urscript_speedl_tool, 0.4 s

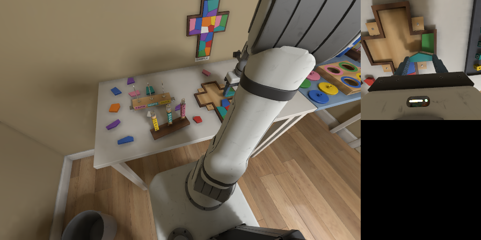R 248 483 501, -3 99 12, 96 0 27, 60. Camera 527, 0 82 57, 100 0 0

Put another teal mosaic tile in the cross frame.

speedl(in_tool([-0.003, 0.001, 0.018, 0.00, 0.00, 0.00]), a=5)
rq_move(134)
